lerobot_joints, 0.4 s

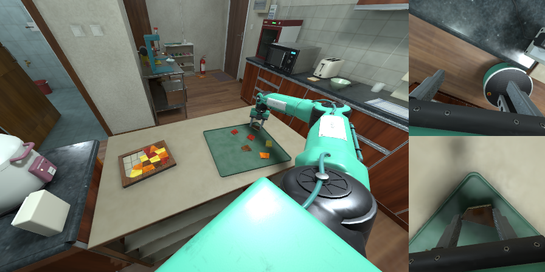R joints 66 78 -81 58 -87 75 38, 494 -787 849, -1 -1 -100, -86 -52 1, 55. L joints 102 78 -92 109 95 -98 31, 498 463 1057, 0 0 -100, 0 -100 0, 110. Torso joints 632. Base. Head -37 42. Camera 120 -52 1430, 59 -45 -67, -61 -79 0
{"right_j1.pos": 66.4, "right_j2.pos": 77.9, "right_j3.pos": -81.5, "right_j4.pos": 57.7, "right_j5.pos": -87.0, "right_j6.pos": 75.2, "right_j7.pos": 38.1, "right_grip.pos": 50, "left_j1.pos": 101.7, "left_j2.pos": 77.9, "left_j3.pos": -92.0, "left_j4.pos": 108.8, "left_j5.pos": 95.4, "left_j6.pos": -98.0, "left_j7.pos": 31.3, "left_grip.pos": 100, "t1.pos": 632.3, "forward.pos": 0.0, "left.pos": 0.0, "turn_left.pos": 0.0, "pan.pos": -37.5, "tilt.pos": 42.2}

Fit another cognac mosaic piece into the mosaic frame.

{"right_j1.pos": 68.7, "right_j2.pos": 80.6, "right_j3.pos": -79.8, "right_j4.pos": 70.8, "right_j5.pos": -90.4, "right_j6.pos": 78.8, "right_j7.pos": 38.1, "right_grip.pos": 41, "left_j1.pos": 101.7, "left_j2.pos": 77.9, "left_j3.pos": -92.0, "left_j4.pos": 108.8, "left_j5.pos": 95.4, "left_j6.pos": -98.0, "left_j7.pos": 31.3, "left_grip.pos": 100, "t1.pos": 632.3, "forward.pos": 0.0, "left.pos": -0.1, "turn_left.pos": 0.0, "pan.pos": -37.5, "tilt.pos": 42.2}
